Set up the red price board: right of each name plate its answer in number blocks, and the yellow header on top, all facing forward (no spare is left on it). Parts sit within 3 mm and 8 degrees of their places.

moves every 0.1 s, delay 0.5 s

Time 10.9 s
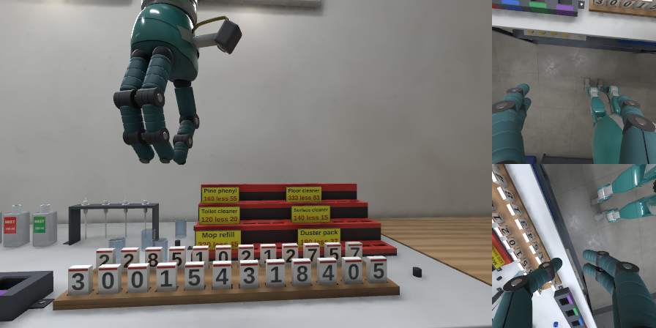C499 R478494310499600497478497402028t500474645i512519646m488519646e549442288 L414487282500600500600500509126t500575645i512426647m488426647e371441221 E494500

B530493520
B541490527
B550488533
B557486537
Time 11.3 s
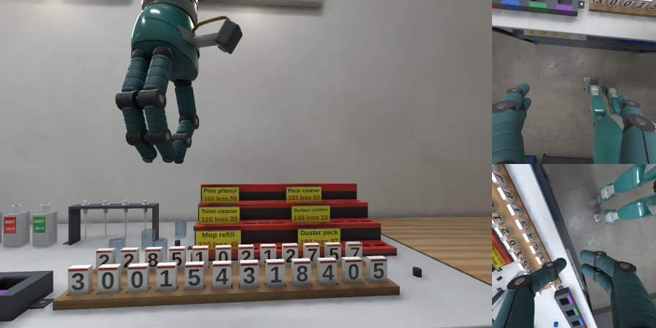C499 R478494310499600497478497402023t500479645i512519646m488519646e549442288 L414487282500600500600500509126t500575645i512426647m488426647e371441222 E494500

B560486540
B561486541
B558487539
B553488535
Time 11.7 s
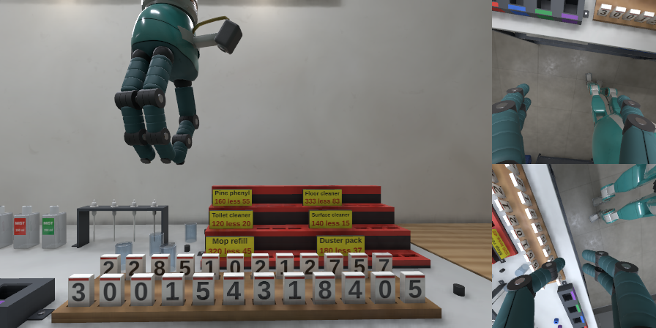C499 R478494310499600497478497402025t500478646i512520647m488520647e549442288 L414487282500600500600500509126t500575645i512426647m488426647e371441222 E494500

L499500498 B545489530
R500499498 B535491523
B523494516
B510498507
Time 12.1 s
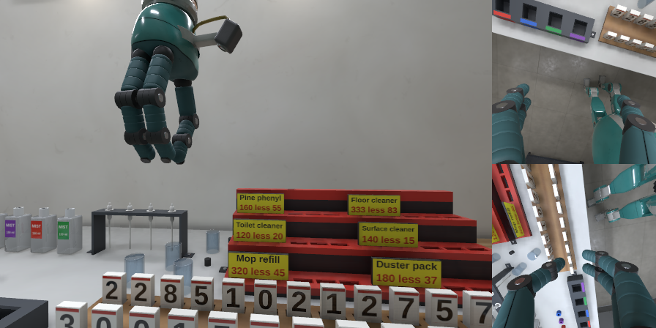C499 R478494310499600497478497402025t500478646i512520647m488520647e549442287 L414487282500600500600500509126t500575645i512426647m488426647e371440221 E494500

hold
hold
hold
hold
